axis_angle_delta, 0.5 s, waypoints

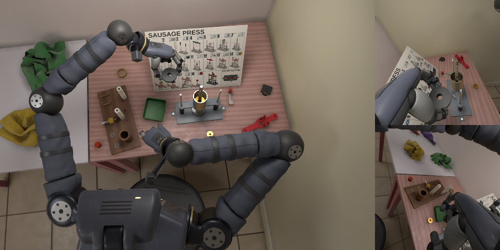R 301 -1 981, 0 -1 -100, 54 84 0, 30, tips 16 16 107, 16 78 108, 6 44 74, -10 40 66, -22 39 59. L 553 -4 1032, -35 -21 -91, -52 85 1, 46, tips 15 -17 124, 24 -77 126, 6 -78 125, -10 -43 56, -22 -41 51. Base. Camera 150 -136 1869, 26 4 -96, 15 -99 0

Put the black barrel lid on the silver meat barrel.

right position: 0.0 0.0 0.0; gripper: 2.9; thumb: 0.0 0.0 0.0; index: 0.0 -0.1 0.0; middle: 0.0 0.0 0.0; ring: 0.0 0.0 0.0; little: 0.0 0.0 0.0
left position: -2.7 -11.9 4.0; rotation: -0.05 0.01 -1.00 6.2; gripper: 3.1; thumb: 0.1 -2.0 -0.4; index: -0.1 1.0 -0.1; middle: -0.1 1.1 -0.3; ring: 0.0 0.0 0.0; little: 0.1 0.1 0.1
base: 0.0 0.0 0.0
